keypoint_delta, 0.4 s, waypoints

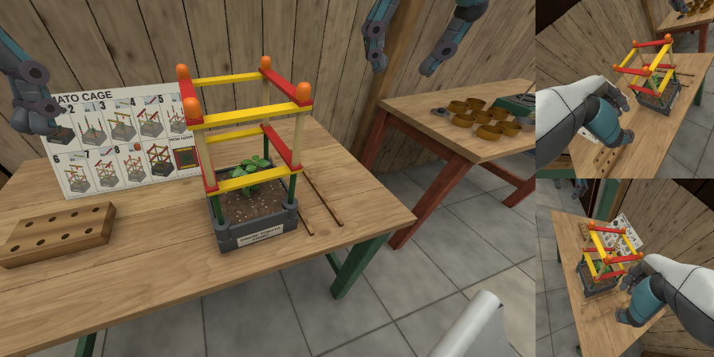R 204 84 348, 3 100 -2, -87 4 49, 42, tips 21 27 153, 34 89 154, 9 89 155. L -248 99 165, 0 100 0, -22 0 -98, 42, tips 21 -27 153, 33 -89 154, 9 -89 154. Base. Head -32 43. Camera 493, 0 68 73, 100 0 0

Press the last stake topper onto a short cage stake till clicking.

done
